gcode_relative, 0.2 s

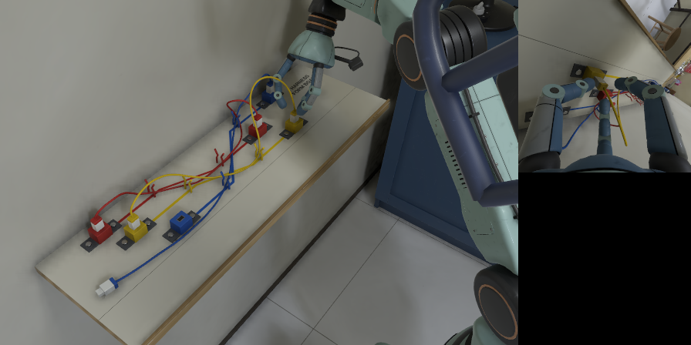R 479 -216 57, -4 58 -81, 12 81 57, 35, tips 0 -25 146, 22 13 147, -22 13 147. Base. Camera 65 558 728, 39 -60 -70, -84 -55 0

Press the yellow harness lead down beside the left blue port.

G91 G1 X1.1 Y-16.9 Z7.0 A0.0 B0.0 C0.0 S33.9
